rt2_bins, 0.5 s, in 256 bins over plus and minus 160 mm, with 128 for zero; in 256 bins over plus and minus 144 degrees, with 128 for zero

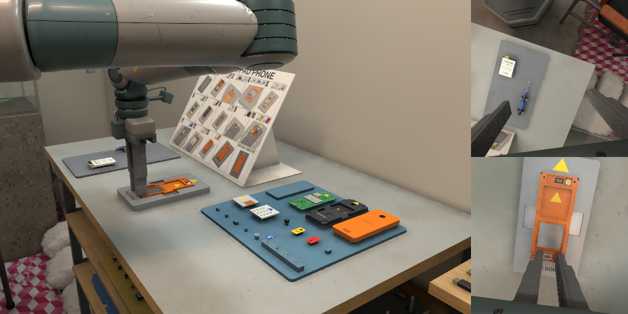R 450 -201 33, 0 0 -100, -45 -89 0, 21. L 612 167 259, 0 0 -100, 0 100 0, 128. Base. Camera -183 -811 402, 82 47 -33, 50 -87 0

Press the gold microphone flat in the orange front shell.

0 130 131 128 128 128 128 214 128 128 128 128 128 128 0 128 128 128
